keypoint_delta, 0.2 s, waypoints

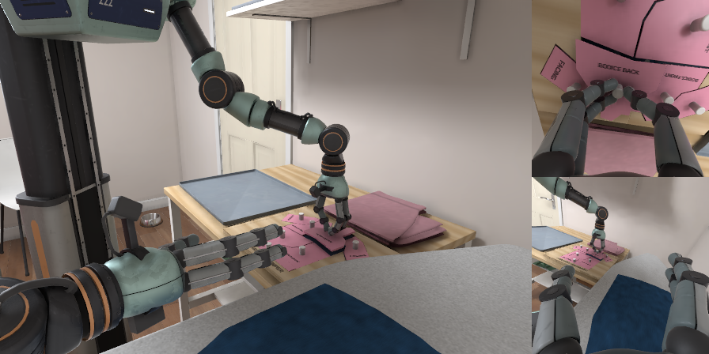R -51 203 384, 64 7 77, 75 -29 -60, 126, tips 0 -75 146, 12 74 147, -12 74 147. L 164 405 845, 0 100 -1, -65 1 76, 6, tips 0 12 145, 12 -11 146, -12 -11 146. Base. Camera 457, 0 30 95, 100 1 0

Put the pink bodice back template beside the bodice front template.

R500500499500501501500500501 L501505501504499494496499504t500498499i500502500m500502499 B500500500
